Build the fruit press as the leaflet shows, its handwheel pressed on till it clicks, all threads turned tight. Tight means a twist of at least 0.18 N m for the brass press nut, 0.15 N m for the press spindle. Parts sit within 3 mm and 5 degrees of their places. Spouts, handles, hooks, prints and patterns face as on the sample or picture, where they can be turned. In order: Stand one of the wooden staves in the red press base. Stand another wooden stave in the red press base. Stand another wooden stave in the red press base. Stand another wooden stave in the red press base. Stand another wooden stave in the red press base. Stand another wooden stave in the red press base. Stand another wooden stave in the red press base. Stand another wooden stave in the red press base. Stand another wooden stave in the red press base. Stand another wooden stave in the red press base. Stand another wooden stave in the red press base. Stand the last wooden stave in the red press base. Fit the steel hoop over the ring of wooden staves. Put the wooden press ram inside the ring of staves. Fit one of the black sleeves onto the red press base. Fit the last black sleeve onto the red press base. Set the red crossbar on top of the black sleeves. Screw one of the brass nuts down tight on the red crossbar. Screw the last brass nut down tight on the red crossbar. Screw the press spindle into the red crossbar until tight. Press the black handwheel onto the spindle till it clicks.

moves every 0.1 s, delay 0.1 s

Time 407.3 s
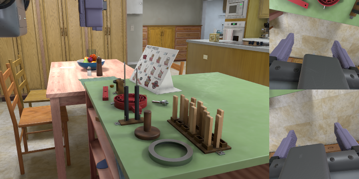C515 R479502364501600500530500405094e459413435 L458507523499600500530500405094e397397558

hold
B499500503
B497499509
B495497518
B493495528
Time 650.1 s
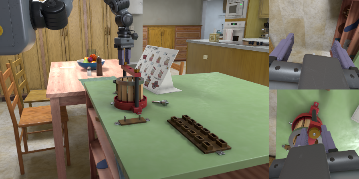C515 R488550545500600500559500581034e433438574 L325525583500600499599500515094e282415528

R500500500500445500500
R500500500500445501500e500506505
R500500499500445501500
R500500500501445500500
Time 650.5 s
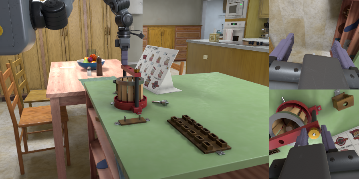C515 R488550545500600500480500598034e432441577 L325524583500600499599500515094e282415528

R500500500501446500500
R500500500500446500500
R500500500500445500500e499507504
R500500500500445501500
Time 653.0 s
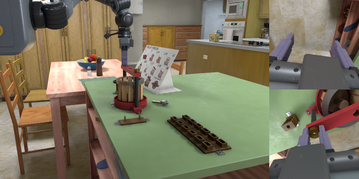C515 R488550544500600500504500400025e432454585 L325525583500600499599500515094e282415528

R500500500500544500500
R500500500500553500500e500491496
R500500500499555499500
R500500500499555499500
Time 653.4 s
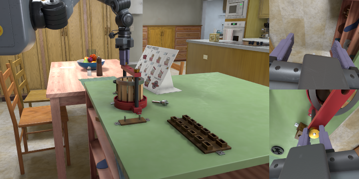C515 R488550544500600500442500418025e432452583 L326525583500600499599500515094e282415528

R500500500500555500500e500490495
R500500500500555500500
R500500500500555500500
R500500500500556500500
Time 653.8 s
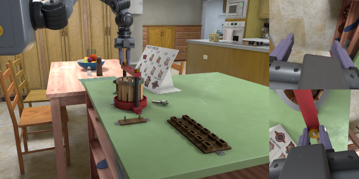C515 R488550544500600500401500487025e432448581 L325525583500600499599500515094e282415528

R499500500500556500500e500490495
R499500500499555499500
R499500500499555500500
R499500500500555500500e501490493
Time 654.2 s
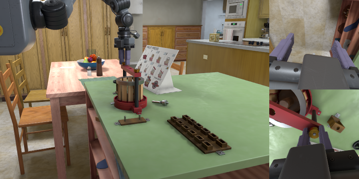C515 R488550544500600500424500565025e432445579 L326525583500600499599500515094e282415528

R499500500500555500500
R499500500500555500500
R499500500500556500500
R499500500499556500500e500491493
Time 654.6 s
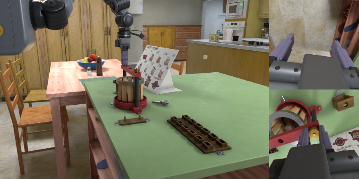C515 R488550544500600500498500600025e433441577 L326525583500600499599500515094e282415528

R499500500499555500500
R500500500500555500500
R500500500500555499500
R500500500499555499500
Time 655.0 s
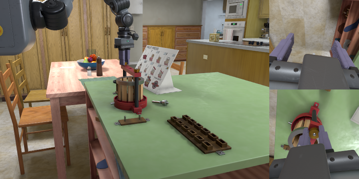C515 R488550545500600500573500568023e433438574 L325525583500600499599500515094e282415528

R500500500499555500500e502490492
R500500500500555500500
R500500500500555500500
R500500500500555500500
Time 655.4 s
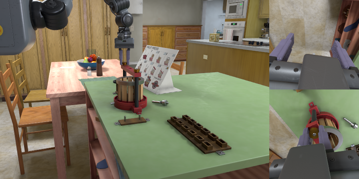C515 R488550545500600500600500492023e434434571 L326525583500600499599500515094e282415528

R500500500500552500500
R499500500500533500500
hold
hold
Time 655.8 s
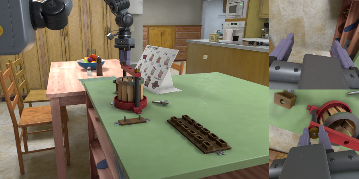C515 R488550545500600500578500437023e435431568 L326525583500600499599500515094e282415528

hold
R499500500499500500511
hold
hold
hold
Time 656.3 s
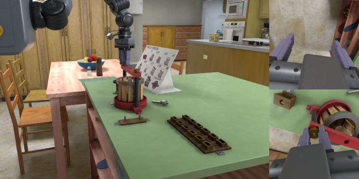C515 R488550545500600500577500437023e435432568 L326525583500600499599500515094e282415528

hold
hold
R501500500500487500500
R501500500501465500500e499503503
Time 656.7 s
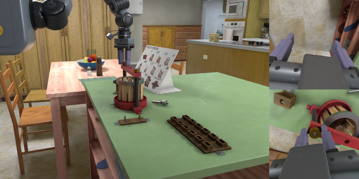C515 R488550545500600499577500437034e434432568 L325525583500600499599500515094e282415528

R500500500501450500500
R500500500500446500500
R500500500500445500500e498506507
R500500500500445500500
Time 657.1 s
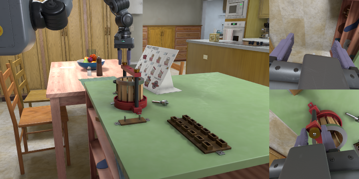C515 R488550545500600500600500497034e433434571 L325525583500600499599500515094e282415528

R500500500500446501500
R500500500500445501500
R500500500501445500500
R500500499501445500500e499505505
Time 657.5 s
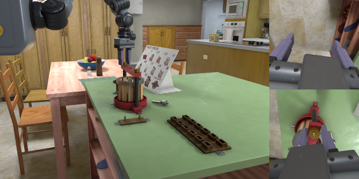C515 R488550545500600500570501572034e433438574 L325525583500600499599500515094e282415528

R500500500500445500500
R500500500500445500500
R500500500500446500500
R500500500500446501500
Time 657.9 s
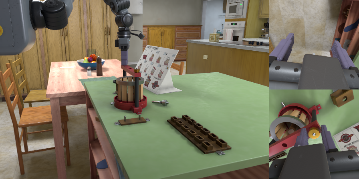C515 R488550545500600500494500600034e432441577 L325525583500600499599500515094e282415528

R500500500500445501500e500506504
R500500500501445500500
R500500500501445500500
R499500500500445501500
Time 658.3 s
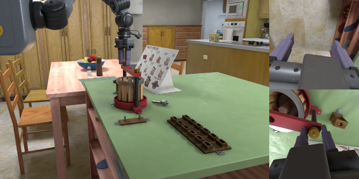C515 R488550545500600500422500563034e432444579 L325525583500600499599500515094e282415528

R500500500500445501500
R500500500500446500500e500506503
R500500500500446500500
R500500500500445501500
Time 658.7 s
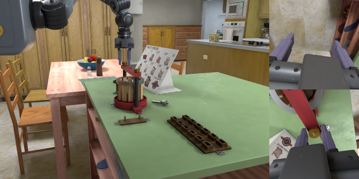C515 R488550545500600500401500485034e432448582 L325525583500600499599500515094e282415528

R500500499501445501500
R500500500501445500500
R500500500500445500500e499506503
R500499500500446501500
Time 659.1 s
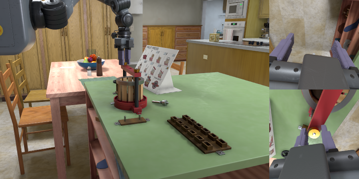C515 R488550544500600500444500417034e432452584 L326525583500600499599500515094e282415528

R500499500500458501500
R500500500500479500500
hold
hold
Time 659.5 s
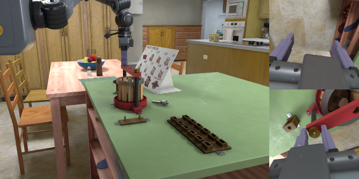C515 R488550545500600500500500400034e431454585 L325525583500600499599500515094e282415528

R500500500500501500492
hold
R500500500500500500500
hold
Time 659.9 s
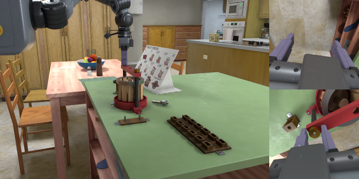C515 R488550545500600500500500400032e431454585 L325525583500600499599500515094e282415528

R500500500500500500492
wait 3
R500500500500500500492
hold
hold
R500500500500523500500
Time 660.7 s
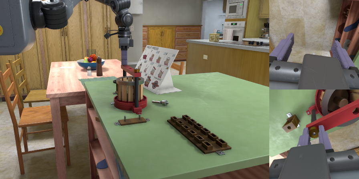C515 R488550544500600500500500400023e431454585 L325525583500600499599500515094e282415528

R500500500500545500500
R500500500500553500500e501491495
R500500500500554499500
R500500500499554499500
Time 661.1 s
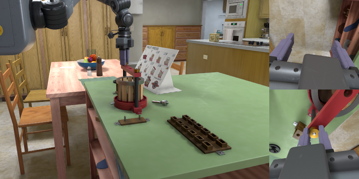C515 R488550544500600500449500414023e432452583 L325525583500600499599500515094e282415528

R500499500499554500500
R500499500500554500500e501489494
R500499500500554500500
R500499500500554500500
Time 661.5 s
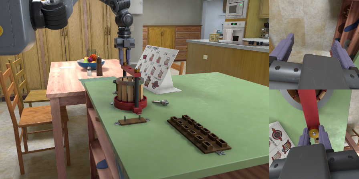C515 R488550545500600500402500479023e432448582 L325524583500600499599500515094e282415528

R500499500499554500500
R499499500499554500500e499490494
R499499500500554499500
R499498500500554499500
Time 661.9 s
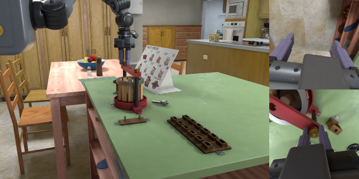C515 R488550545500600500418500557023e432445579 L325525583500600499599500515094e282415528

R499498500499555500500
R499498500499554500500
R499498500500554500500e499490493
R499498500500554500500
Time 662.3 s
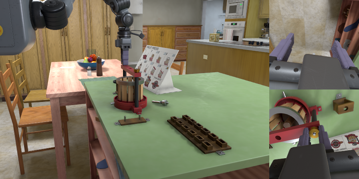C515 R488550544500600500485500599023e432442577 L326525583500600499599500515094e282415528

R499498500500554500500
R499498500499554500500e499489492
R499498501499554500500
R499497501500555500500
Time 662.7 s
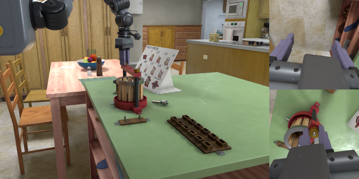C515 R488550544500600500561500579023e433438574 L325525583500600499599500515094e282415528

R500497500500556499500
R500498499500556500492
R500498499500552500500
R500499500499533500500
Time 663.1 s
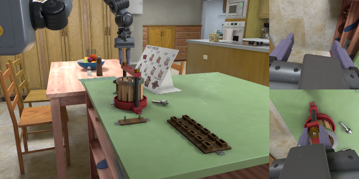C515 R488549545500600500600500509024e433434571 L325525583500600499599500515094e282415528

hold
R500499500500503500500
hold
hold
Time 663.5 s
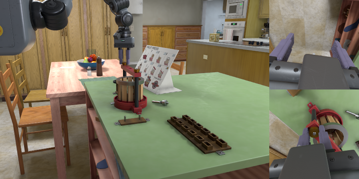C515 R488549544500600500598500481025e433434570 L325525583500600499599500515094e282415528

hold
hold
R499499500500501500513
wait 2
R500499500
R501500500500497500500
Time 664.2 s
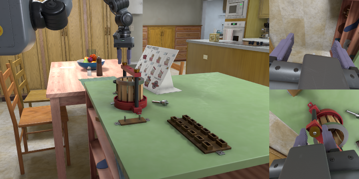C515 R488549544500600500598500481038e433433570 L325525583500600499599500515094e282415528

R500500500500478500500e501500500
R500500500500457501500
R500500500500448501500
R500500500500446500500
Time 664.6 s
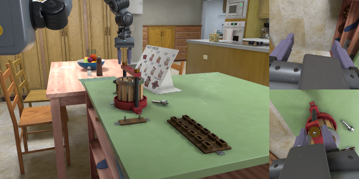C515 R488549544500600499597500523038e433434571 L325525583500600499599500515094e282415528

R500500500501446500500
R500500500501446501500
R500500500500446500500e499506505
R500500500500446500500
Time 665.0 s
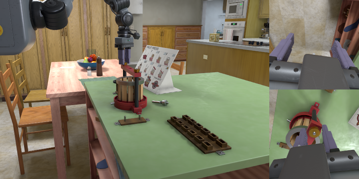C515 R488549544500600500549500587038e433438575 L326525583500600499599500515094e282415528

R500500500500446500500
R500500500500446500500
R500500500500446501500
R500500500500446501500e500506503
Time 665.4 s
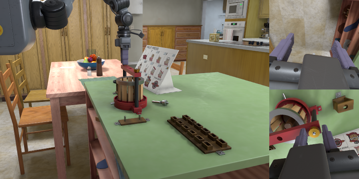C515 R488549545500600499470501595038e432441577 L325525583500600499599500515094e282415528

R500500500501446500500
R500500500501446500500
R500500500500447501500
R500499500500450501500
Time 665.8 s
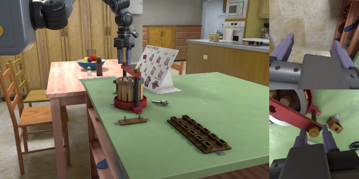C515 R488549545500600500410500544038e431445579 L325525583500600499599500515094e282415528

R500493500501468500500
R503486500501488500508
R511480500502494500500e504486490
R520478499504492500500
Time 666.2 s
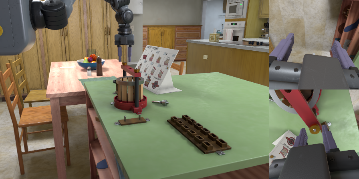C515 R489545545500600501400500505038e431446580 L325525583500600499599500515094e282415528

R529488498506488500500
R535502497507484501500
R536512494508483501500
R535518492509483502500
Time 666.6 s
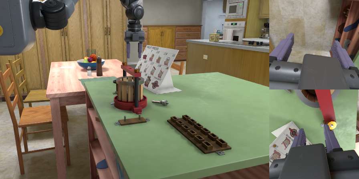C515 R502542543498600510401500485046e443441573 L325525583501600499599500515094e282415528

R533522490508483502500
R532524487508483502500e552514468
R530526484508483503500e550510459
R529528482508483503500e548516457
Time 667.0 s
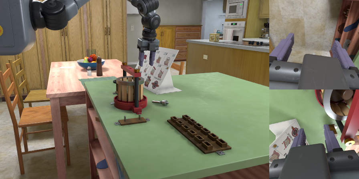C515 R516552538490597520409499460046e466446562 L325525583501600500599500515094e282415528

R528530480507484504500e545526458
R526532477507484504500e541530454
R524534475507484504500e538537453
R522537474506484504500e533547457
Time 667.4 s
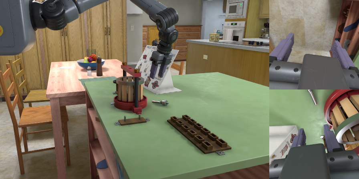C515 R528565529478594527422500438046e486456541 L326525583501600499599500515094e282415528

R518539477504486504500e526553463
R514539481503489503500e518555470
R508530488502494502500
R503520494501498501500
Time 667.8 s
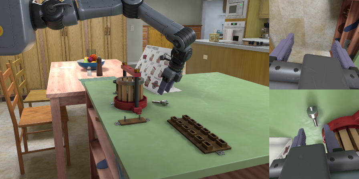C515 R535582520467590527435499424046e498479525 L325525583501600499599500515094e282415528

R502509499
hold
hold
hold
